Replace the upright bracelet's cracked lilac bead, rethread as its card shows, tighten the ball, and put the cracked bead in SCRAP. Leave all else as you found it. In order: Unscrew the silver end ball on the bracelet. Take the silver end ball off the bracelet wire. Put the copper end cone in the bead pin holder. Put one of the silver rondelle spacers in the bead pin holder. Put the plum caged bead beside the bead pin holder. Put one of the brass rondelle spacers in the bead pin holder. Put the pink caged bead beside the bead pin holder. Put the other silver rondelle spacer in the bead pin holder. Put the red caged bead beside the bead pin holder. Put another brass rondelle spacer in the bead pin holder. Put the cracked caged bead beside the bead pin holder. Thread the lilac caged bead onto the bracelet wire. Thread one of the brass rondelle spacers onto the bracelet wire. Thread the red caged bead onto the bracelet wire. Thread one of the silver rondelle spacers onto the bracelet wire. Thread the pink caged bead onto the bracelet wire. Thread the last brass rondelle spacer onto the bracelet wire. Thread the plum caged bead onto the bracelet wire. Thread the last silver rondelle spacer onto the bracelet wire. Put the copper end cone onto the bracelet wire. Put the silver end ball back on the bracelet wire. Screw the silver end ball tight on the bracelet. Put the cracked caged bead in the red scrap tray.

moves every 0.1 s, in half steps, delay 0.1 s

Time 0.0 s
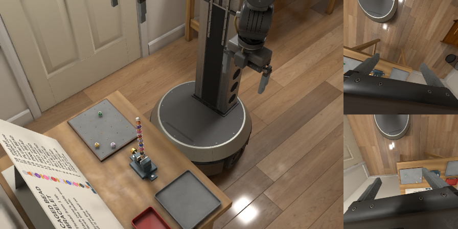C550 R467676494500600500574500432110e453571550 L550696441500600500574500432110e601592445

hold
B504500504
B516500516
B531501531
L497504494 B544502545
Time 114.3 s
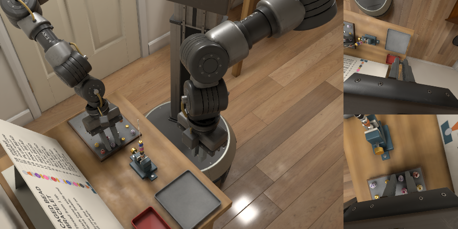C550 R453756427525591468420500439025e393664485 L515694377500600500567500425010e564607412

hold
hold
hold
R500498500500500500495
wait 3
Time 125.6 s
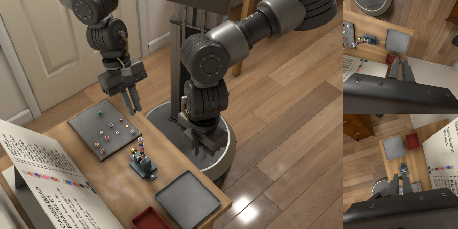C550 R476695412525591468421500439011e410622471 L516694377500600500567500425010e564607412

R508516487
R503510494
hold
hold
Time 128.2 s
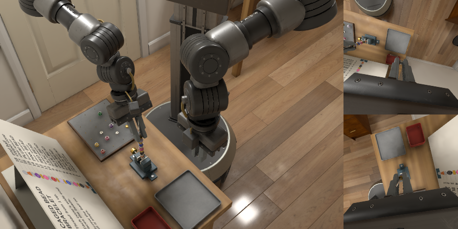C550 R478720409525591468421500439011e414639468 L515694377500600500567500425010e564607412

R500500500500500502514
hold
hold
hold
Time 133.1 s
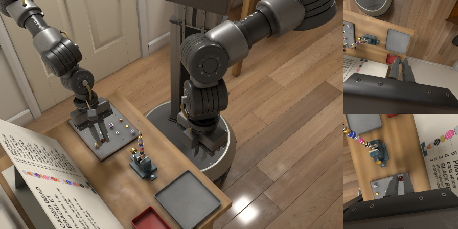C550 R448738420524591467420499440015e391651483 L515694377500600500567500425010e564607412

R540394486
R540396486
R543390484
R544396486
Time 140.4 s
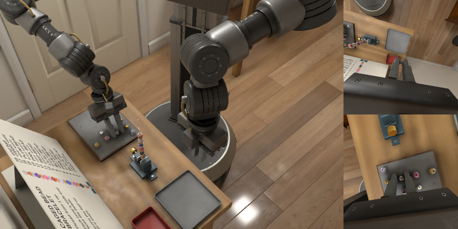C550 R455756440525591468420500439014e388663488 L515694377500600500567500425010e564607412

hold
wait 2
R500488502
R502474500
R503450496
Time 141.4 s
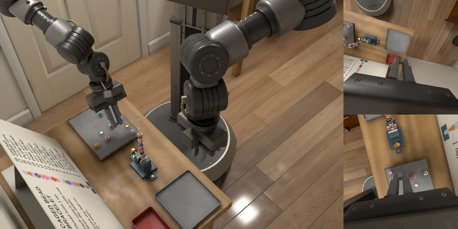C550 R457740438525591467420500439011e388653486 L515694377500600500567500425010e564607412

R527402463
R528398461e530416470
R530398460
R532396458
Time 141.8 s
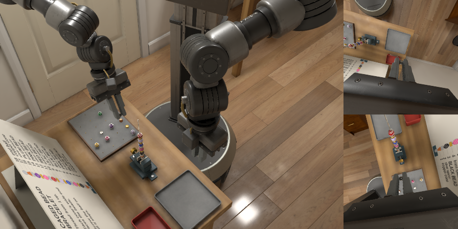C550 R461722431525591467420500439011e392638481 L515694377500600500567500425010e564607412

R534398456
R537410451
R540426445
R540452445
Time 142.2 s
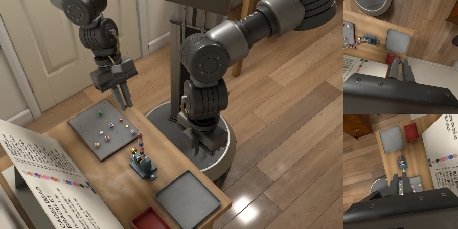C550 R469700421525591468420500439011e401624476 L515694377500600500567500425010e564607412

R538472447
R530496458
R523510469
R512516484
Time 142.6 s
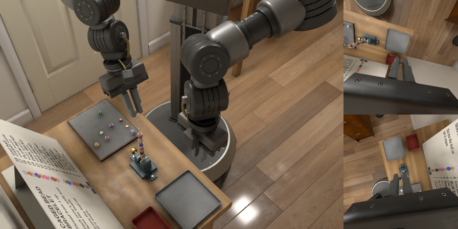C550 R476695411525591468421500439011e412620471 L516694377500600500567500425010e564607412

R505512493
R500506498
hold
hold
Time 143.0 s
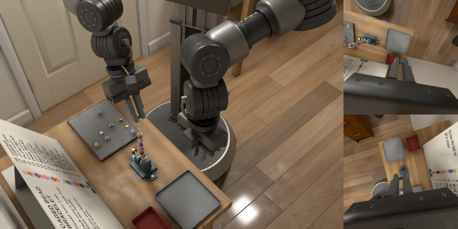C550 R478697409525591467420500439011e414622470 L515694377500600500567500425010e564607412

hold
R500502500
R500504500
R500506500
R500506502
R500506502
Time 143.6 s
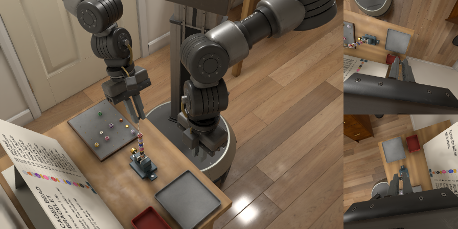C550 R478698409525591467420500439011e414622469 L515694377500600500567500425010e564607412

R500506502
R500504500
hold
hold
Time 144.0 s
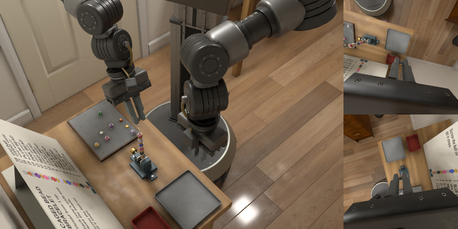C550 R478699409525591467420500439011e414623469 L515694377500600500567500425010e564607412

hold
R500506500
R500514500
R500532502
R500548500
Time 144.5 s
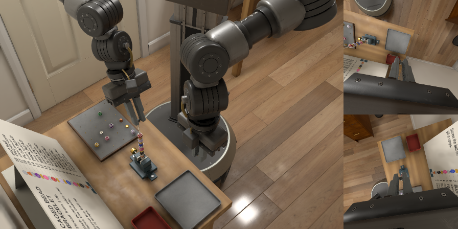C550 R478700409525591468420500439011e414624469 L515694377500600500567500425010e564607412

R500556500
R500552500
R500538500
R500522502
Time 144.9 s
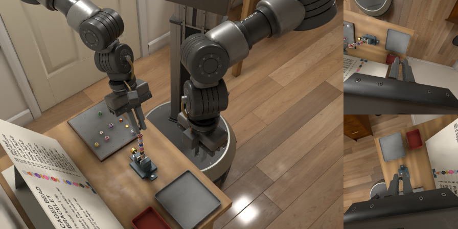C550 R478711409525591468421500439011e414631468 L515694377500600500567500425010e564607412

R500510502
hold
hold
hold
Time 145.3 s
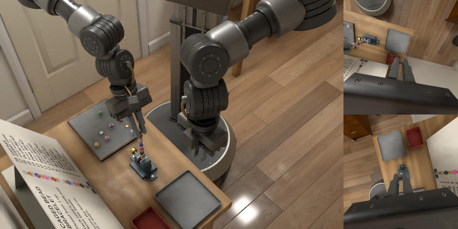C550 R478714409525591468420500439011e414633468 L515694377500600500567500425010e564607412

hold
R500498500500500500514
hold
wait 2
R500500502
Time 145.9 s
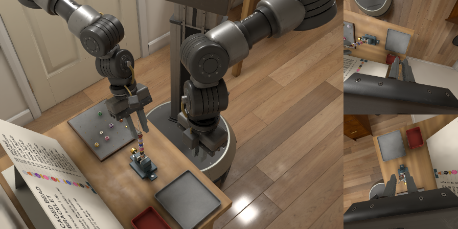C550 R478714409525591468420500439025e414633468 L515694377500600500567500425010e564607412

R495500505
R490500511
R481504524
R469512536
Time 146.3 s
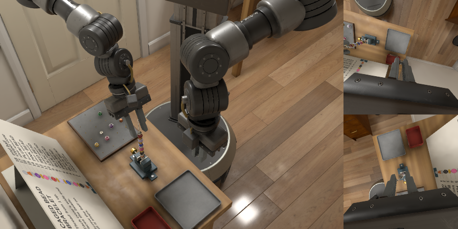C550 R477714410525591467420500439025e413633469 L515694377500600500567501425010e564607412

R455526548
R444540553e440518528
R438556552
R436568550
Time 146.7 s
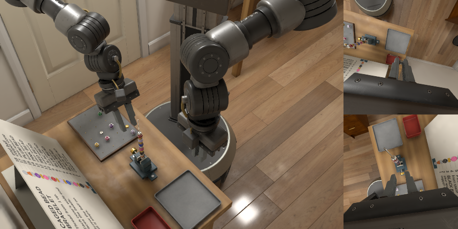C550 R467720420525591467420500439025e403636474 L515694377500600500567500425010e564607412

R437578548
R440578542
R444578537
R453574532
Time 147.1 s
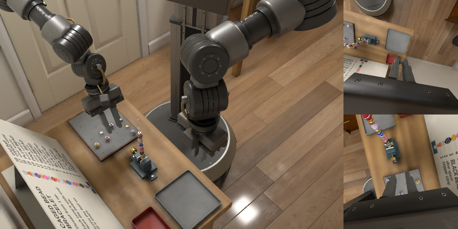C550 R454736429525591468420500439025e391645482 L515694377500600500567500425010e564607412

R464566525
R477554517
R489536509
R498520502
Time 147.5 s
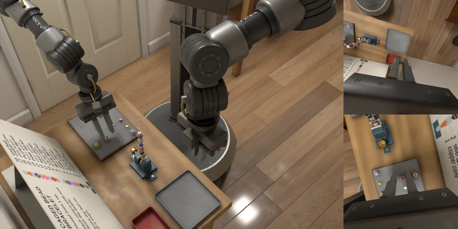C550 R448749434525591468421500439025e386655488 L515694377500600500567500425010e564607412

R500510500
hold
hold
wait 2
R500504500
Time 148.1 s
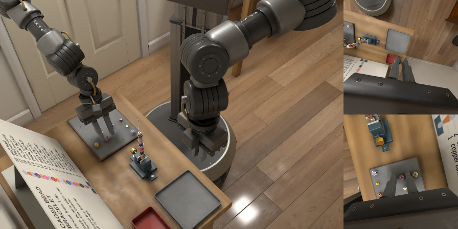C550 R447751434525591468420500439025e386657489 L515694377500600500567500425010e564607412

R500510500
R500518500
R500524500
R500520500
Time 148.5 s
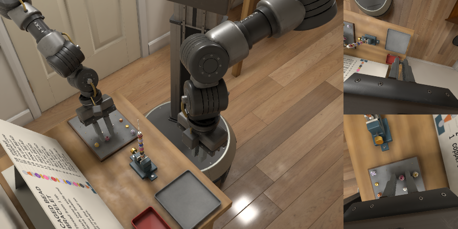C550 R447753434525591468421500439025e386658489 L515694377500600500567500425010e564607412

R500512500
R500504500
hold
hold
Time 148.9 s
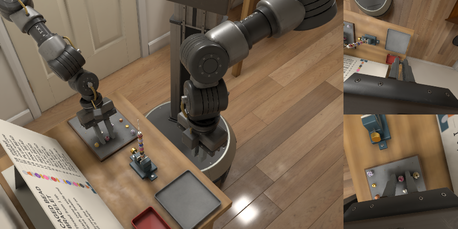C550 R447756434525591468421500439025e387660489 L515694377500600500567500425010e564607412

R500500500500500500484
hold
hold
hold
hold
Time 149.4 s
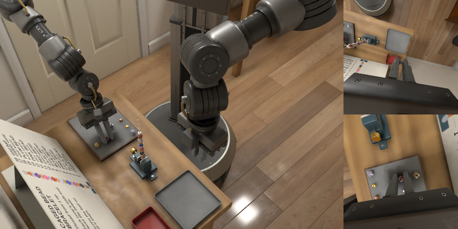C550 R447756434525591468421500439015e387661489 L515694377500600500567500425010e564607412

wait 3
R500488500
R500474500
R505450497e497458490
R509428495e498442486
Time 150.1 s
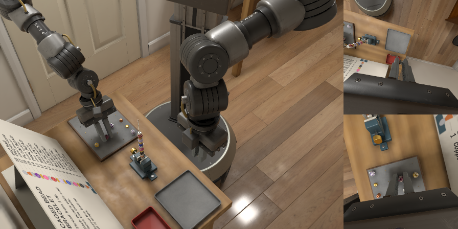C550 R447752434525591467420500439015e386659489 L515694377500600500567500425010e564607412

R516414488e504440482
R525410481
R532406474
R536402471
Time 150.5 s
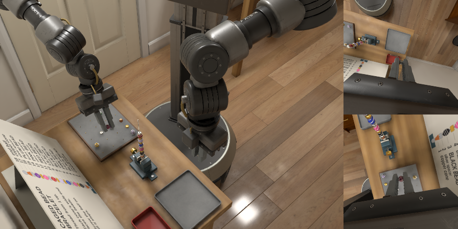C550 R450737431525591467420500439015e387647486 L515694377500600500567500425010e564607412

R539398467
R541398467
R543398468
R543400466
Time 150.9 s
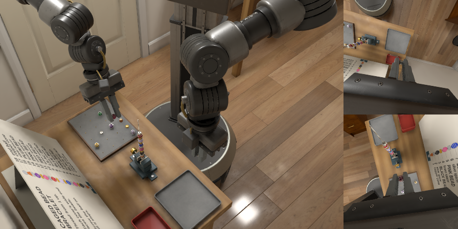C550 R459714424525591468421500439015e393633480 L515694377500600500567500425010e564607412

R548410460
R553428457e562444472
R555450455
R550474459
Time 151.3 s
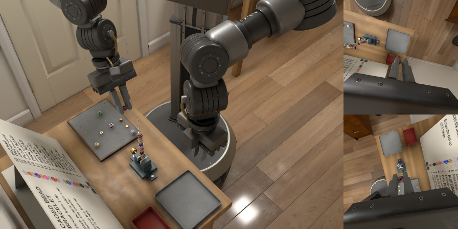C550 R469697416525591468421500439015e403620475 L515694377500600500567500425010e564607412

R541494467
R528508476
R516514486
R507512493
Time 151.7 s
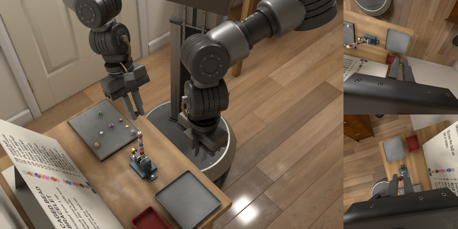C550 R477695410525591468421500439015e413619470 L516694377500600500567500425010e564607412

hold
hold
R500500502
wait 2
R500502500
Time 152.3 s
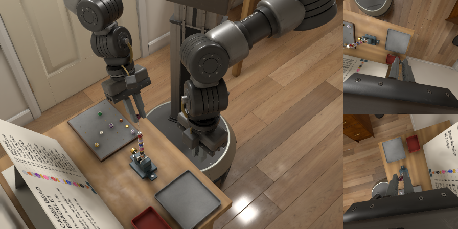C550 R478697409525591468421500439015e414620470 L515694377500600500567500425010e564607412

R500504500
R500506502
R500506502
R500506500
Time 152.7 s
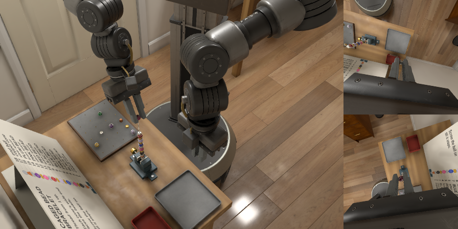C550 R478698409525591468421500439015e414620470 L515694377500600500567500425010e564607412

R500506500
R500504500
hold
hold
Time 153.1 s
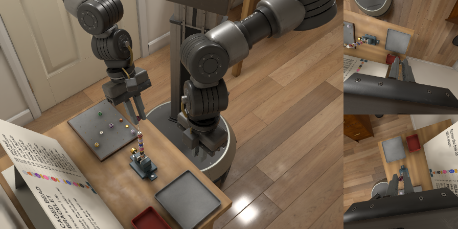C550 R478699409525591468421500439015e414621469 L515694377500600500567500425010e564607412

hold
R500504500
R500514500
R500530500
R500542502
R500550500
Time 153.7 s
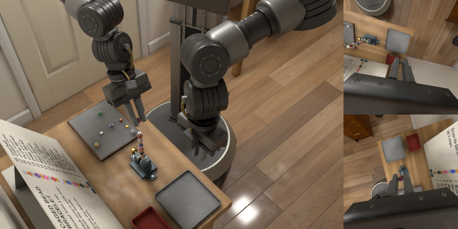C550 R478701409525591468421500439015e415623469 L515694377500600500567500425010e564607412

R500548500
R500536502
R500518500
R500508500
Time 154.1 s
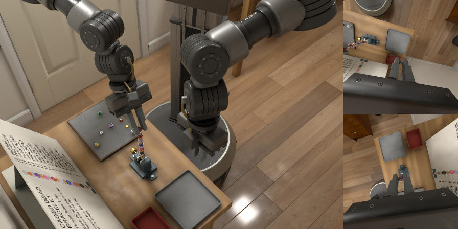C550 R478711409525591468421500439015e415630468 L515694377500600500567500425010e564607412

hold
hold
hold
R500500500500500500510
hold
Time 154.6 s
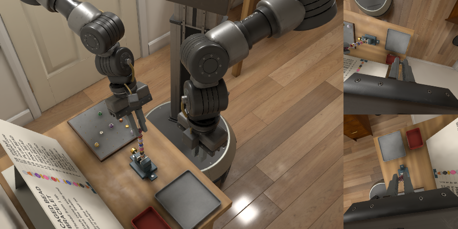C550 R478712409525591468421500439015e415631468 L515694377500600500567500425010e564607412

hold
hold
R497498504
R493498509
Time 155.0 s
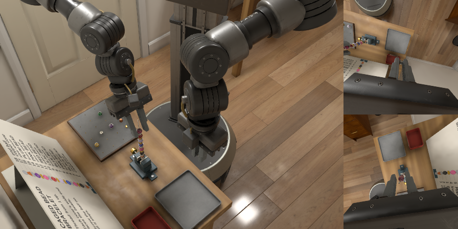C550 R478712409525591468421500439025e415631468 L515694377500600500567500425010e564607412

R485500520
R479506533
R471516546
R468528558
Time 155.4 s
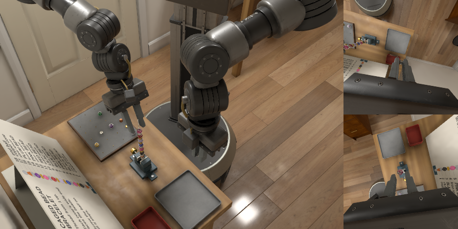C550 R475713414525591467420500439025e411631470 L516694377500600500567501425010e564607412

R466544568
R472562573
R476574573
R479582576502500500500
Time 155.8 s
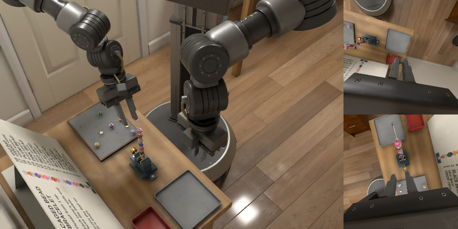C550 R468723428525591467420500439025e400636475 L515694377500600500567500425010e564607412

R479582574e468554526
R480584568
R484578556
R488570543
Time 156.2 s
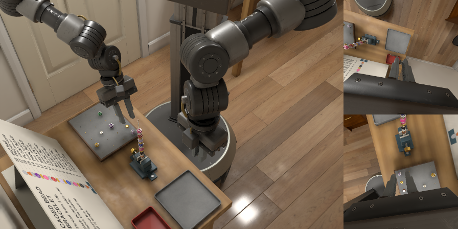C550 R464740442524592468420500439025e394648480 L515694377500600500567500425010e564607412

R492552525
R496538514
R499518504
hold
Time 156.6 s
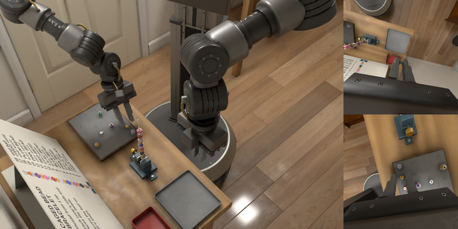C550 R463750447524592468420500439025e391658484 L515694377500600500567500425010e564607412

hold
hold
R500506500
R500512500
R502520502
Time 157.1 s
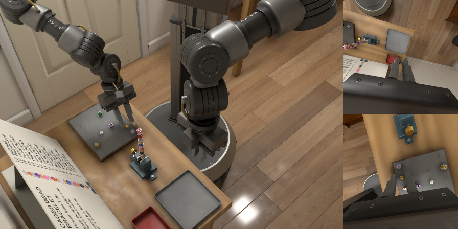C550 R463751447524592468420500439025e391659485 L515694377500600500567500425010e564607412

R502524500
R500522500
R498514500
hold
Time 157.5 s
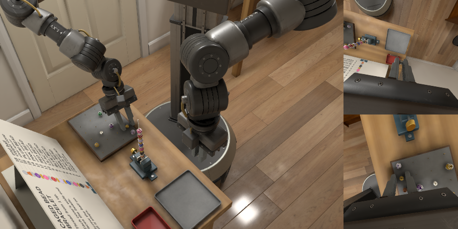C550 R463755447524592468421500439025e392662485 L515694377500600500567500425010e564607412

hold
hold
R500500500500500500483
hold
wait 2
